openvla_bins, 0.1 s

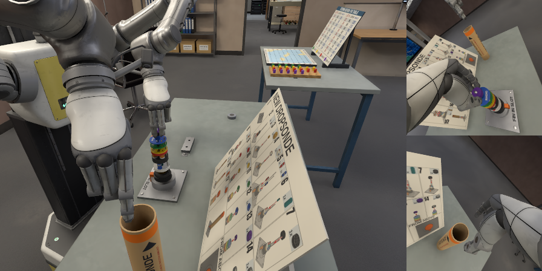R -115 80 360, 2 85 52, 32 49 -81, 48, tips 11 7 134, 16 95 135, 7 47 80, -11 43 71. L -135 -17 710, 1 86 51, -34 -48 81, 20, tips 15 -29 134, 26 -66 136, 7 -65 135, -12 -47 60. Base. Camera 566, -1 -86 -52

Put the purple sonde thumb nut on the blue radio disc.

128 128 128 128 128 128 118 128 128 128 128 128 128 128 128 128 128 128 128 128 128 128 128 128 128 54 128 128 128 128 128 128 128 127 128 128 128 128 128 128 128
